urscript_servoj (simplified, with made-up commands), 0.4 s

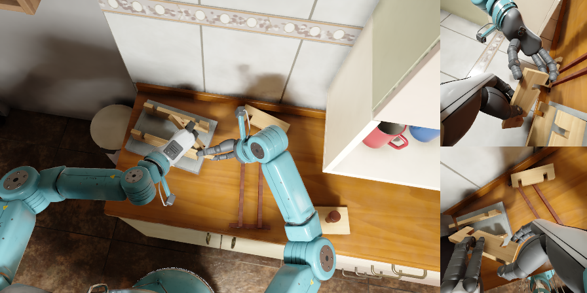R joints 61 31 -38 92 78 -96 113, 517 -103 163, -18 88 -43, 36 -35 -87, 60, tips 16 9 125, 21 84 125, 4 84 125. L joints 71 17 -77 108 3 -72 46, 558 -38 171, 63 4 -77, -64 59 -50, 8, tips 14 -37 125, 22 -61 127, 2 -60 128. Torso joints 346. Base. Camera 202 -178 1044, 36 5 -93, 16 -99 1
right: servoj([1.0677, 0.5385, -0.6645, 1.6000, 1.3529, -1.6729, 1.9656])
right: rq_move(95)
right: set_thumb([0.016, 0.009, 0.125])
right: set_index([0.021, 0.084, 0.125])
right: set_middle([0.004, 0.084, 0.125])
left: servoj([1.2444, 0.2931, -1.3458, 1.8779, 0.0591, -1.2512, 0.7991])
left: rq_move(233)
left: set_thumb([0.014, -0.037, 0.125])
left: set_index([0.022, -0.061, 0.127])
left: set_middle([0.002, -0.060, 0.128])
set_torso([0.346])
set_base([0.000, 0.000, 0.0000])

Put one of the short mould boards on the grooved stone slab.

right: servoj([1.0814, 0.5562, -0.6535, 1.5819, 1.3662, -1.6871, 1.9399])
right: rq_move(83)
right: set_thumb([0.015, 0.007, 0.125])
right: set_index([0.021, 0.086, 0.125])
right: set_middle([0.004, 0.087, 0.125])
left: servoj([1.2448, 0.2919, -1.3457, 1.8779, 0.0592, -1.2521, 0.7990])
left: rq_move(255)
left: set_thumb([0.014, -0.047, 0.122])
left: set_index([0.022, -0.057, 0.126])
left: set_middle([0.004, -0.056, 0.125])
